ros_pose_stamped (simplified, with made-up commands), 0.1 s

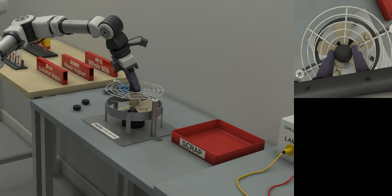R 684 -314 152, 34 -24 -91, -57 -82 0, 36. Camera -665 -1216 667, 80 50 -33, 55 -84 5
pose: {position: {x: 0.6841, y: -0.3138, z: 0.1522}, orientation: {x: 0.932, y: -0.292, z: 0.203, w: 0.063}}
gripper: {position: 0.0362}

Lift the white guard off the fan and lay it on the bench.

pose: {position: {x: 0.6838, y: -0.3144, z: 0.1637}, orientation: {x: 0.933, y: -0.292, z: 0.203, w: 0.063}}
gripper: {position: 0.0258}
